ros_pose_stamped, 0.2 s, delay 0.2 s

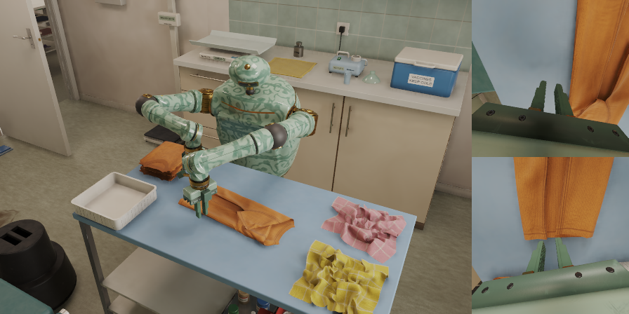R 493 -66 67, 0 1 -100, 99 13 0, 21. L 670 80 72, 0 -1 -100, -94 35 0, 18. Base. Camera 1597 753 1001, -74 -42 -52, -49 87 -2
right_pose: {position: {x: 0.4929, y: -0.0662, z: 0.0668}, orientation: {x: -0.658, y: -0.753, z: -0.002, w: 0.003}}
right_gripper: {position: 0.0215}
left_pose: {position: {x: 0.6703, y: 0.0796, z: 0.0722}, orientation: {x: 0.569, y: -0.823, z: 0.003, w: 0.002}}
left_gripper: {position: 0.0177}
base: {forward: 0.0000, left: 0.0000, turn_left: 0.000}

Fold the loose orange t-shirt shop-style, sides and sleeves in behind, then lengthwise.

right_pose: {position: {x: 0.4830, y: -0.0650, z: 0.0664}, orientation: {x: -0.593, y: -0.805, z: -0.002, w: 0.003}}
left_pose: {position: {x: 0.6582, y: 0.0701, z: 0.0733}, orientation: {x: 0.658, y: -0.753, z: 0.002, w: 0.002}}
left_gripper: {position: 0.0217}
base: {forward: 0.0000, left: -0.0001, turn_left: 0.000}
